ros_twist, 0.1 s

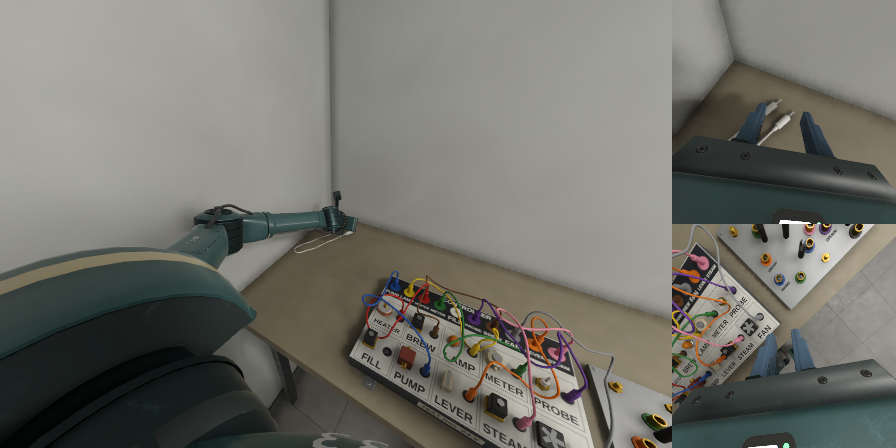R 350 -229 187, 24 -10 -97, -40 -92 -1, 22. L 664 480 60, 76 27 -59, 33 -94 -1, 48. Base. Head 40 34. Camera 97 57 540, 63 53 -56, 64 -76 0

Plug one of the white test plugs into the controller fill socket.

right_twist: {linear: {x: 0.000, y: 0.000, z: 0.000}, angular: {x: 0.00, y: 0.00, z: 0.00}}
right_gripper: {position: 0.022}
left_twist: {linear: {x: 0.009, y: -0.001, z: -0.027}, angular: {x: 0.00, y: 0.00, z: 0.00}}
left_gripper: {position: 0.048}
cmd_vel: {linear: {x: 0.000, y: 0.000}, angular: {z: 0.00}}
head: {pan: 0.00, tilt: 0.00}
